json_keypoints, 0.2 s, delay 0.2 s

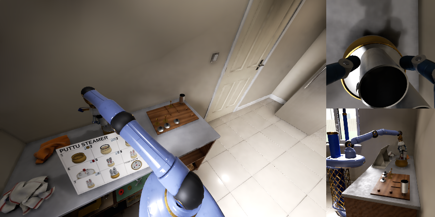R 691 295 192, 20 8 -98, 78 -61 11, 62, tips 0 -40 146, 33 19 146, -34 19 147. Base. Camera 15 116 785, 66 -31 -68, -42 -91 0
{"arm": {"points": [667.3, 285.0, 309.4, 659.4, 319.9, 187.7, 723.4, 269.8, 196.7], "thumb": [0.0, -40.0, 146.5], "index": [33.4, 18.6, 146.0], "middle": [-33.6, 18.8, 146.6]}, "base": [0.0, 0.0, 0.000]}

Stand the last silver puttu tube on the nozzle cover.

{"arm": {"points": [667.5, 285.2, 323.0, 657.3, 321.9, 201.0, 725.8, 268.2, 210.6], "thumb": [0.0, -42.5, 146.5], "index": [36.3, 20.8, 147.0], "middle": [-36.4, 20.4, 146.6]}, "base": [0.0, 0.3, 0.000]}
